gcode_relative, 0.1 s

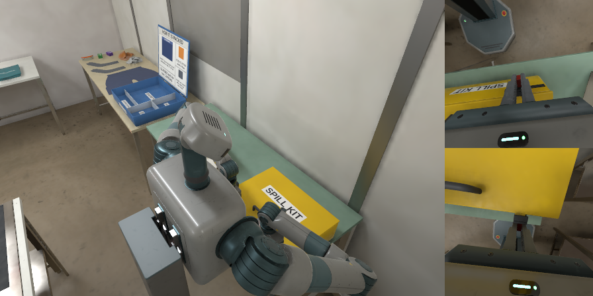R 338 -18 972, 6 -1 -100, -2 -100 0, 11. L 344 273 972, 0 1 -100, 2 100 1, 11. Base. Camera -180 -486 2094, 43 65 -63, 82 -57 -4

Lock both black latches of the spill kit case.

T1 G91 G1 X-0.6 Y0.7 Z0.0 A0.0 B0.0 C0.0 S0.1
T2 G91 G1 X-0.5 Y-0.4 Z0.0 A0.0 B0.0 C0.0 S0.0
